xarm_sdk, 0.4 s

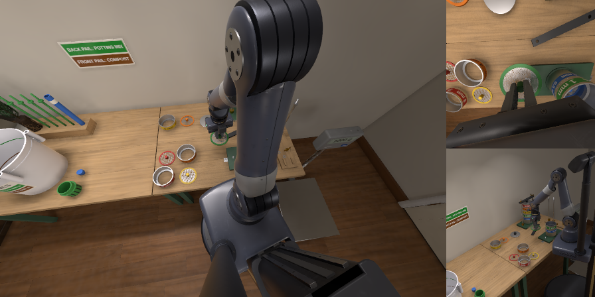R 382 -11 963, 1 1 -100, -2 -100 -1, 15. Base. Head -23 61. Camera 2 128 1555, 45 -19 -87, -38 -92 0
arm.set_servo_cartesian([382.0, -10.7, 963.1, -179.4, -0.5, -0.9])
arm.set_gripper_position(113)
base.move(0.0, 0.0, 0.0)
head.move(-22.6, 60.7)

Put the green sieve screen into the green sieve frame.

arm.set_servo_cartesian([314.6, -104.8, 978.6, -180.2, -0.2, -0.9])
arm.set_gripper_position(60)
